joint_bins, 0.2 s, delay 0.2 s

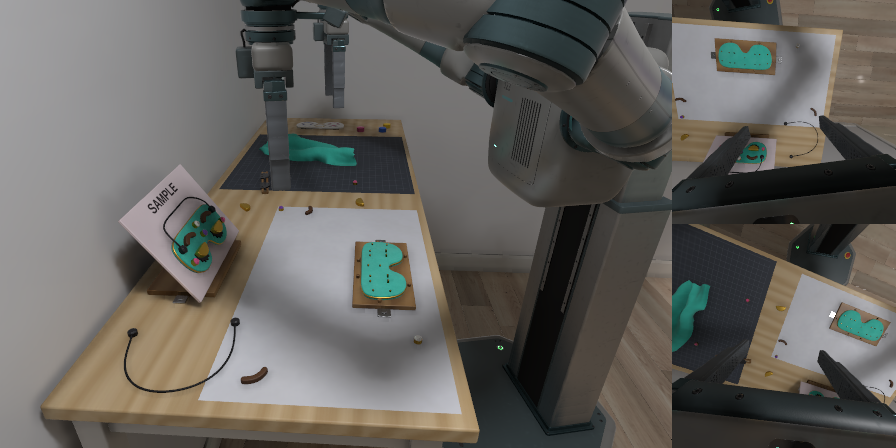R joints 120 49 -92 119 -62 98 -108, 470 -232 295, 0 0 -100, 0 100 0, 128. L joints 117 36 -98 92 -68 97 -124, 614 205 294, 0 0 -100, 0 100 0, 128. Torso joints 621. Base. Camera 621 823 516, -13 -88 -47, -99 15 0

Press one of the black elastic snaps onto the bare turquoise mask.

128 128 128 127 128 128 128 255 125 127 124 126 125 123 147 175 128 128 128 128
